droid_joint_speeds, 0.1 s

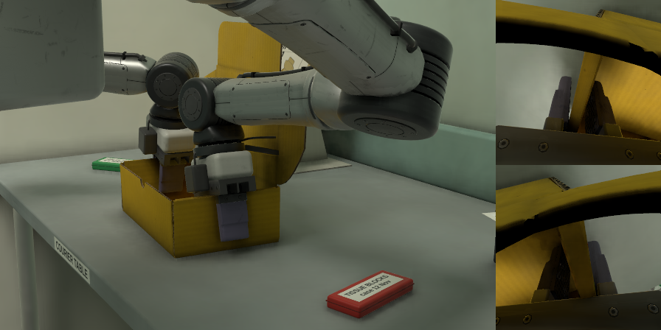R joints 65 3 -95 84 70 -97 105, 422 52 28, -10 -26 -96, -35 -90 28, 24. L joints 54 45 -74 100 53 -91 31, 510 277 42, 8 20 -98, -36 -91 -21, 19. Torso joints 358. Base. Camera -244 -599 336, 72 66 -23, 68 -73 0

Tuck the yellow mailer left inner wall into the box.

[0.00, 0.00, 0.00, 0.01, -0.01, 0.00, 0.01, 0.75, -0.01, -0.01, -0.02, -0.01, -0.05, 0.00, 0.01, 0.83, -0.001, 0.000, 0.000, 0.00]
